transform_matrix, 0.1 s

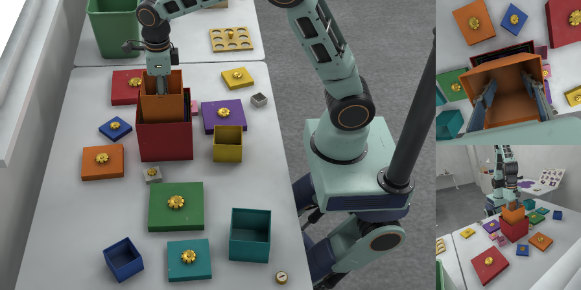R 493 -162 968, 0 0 -100, 2 -100 0, 65. Base. Camera 390 899 1857, -3 -70 -71, -100 5 0
matrix: 1.000 0.019 0.000 0.493 0.019 -1.000 -0.002 -0.162 -0.001 0.002 -1.000 0.968; gripper: 0.065
base: 0.000 0.000 0.000

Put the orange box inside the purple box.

matrix: 1.000 0.019 -0.002 0.493 0.019 -1.000 -0.001 -0.162 -0.002 0.001 -1.000 0.950; gripper: 0.067
